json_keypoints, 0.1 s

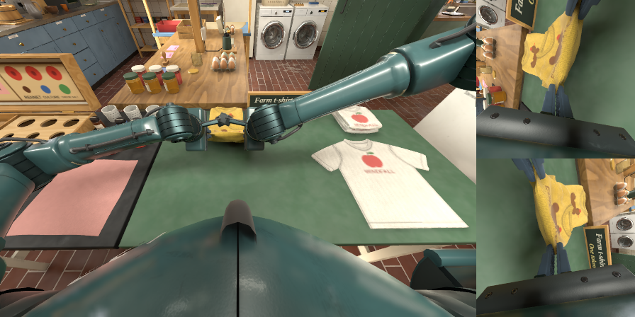R 508 -29 108, 68 15 -72, 73 -1 69, 7. L 510 102 104, 68 -12 -72, -73 -1 -69, 4. Base. Head 0 50. Camera 106 0 457, 64 0 -77, 0 -100 0
{"right": {"points": [426.3, -47.1, 194.6, 498.0, -28.9, 99.2, 517.5, -29.0, 117.5]}, "left": {"points": [427.9, 116.4, 190.8, 500.9, 101.5, 95.9, 518.7, 101.8, 112.7]}, "base": [0.0, 0.0, 0.000], "head": [-0.001, 0.872]}

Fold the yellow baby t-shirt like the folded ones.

{"right": {"points": [405.2, -52.1, 186.8, 473.3, -33.8, 88.8, 492.1, -34.0, 105.1]}, "left": {"points": [405.7, 110.0, 183.2, 475.6, 95.3, 86.1, 492.5, 95.6, 100.8]}, "base": [0.1, 0.0, 0.000]}
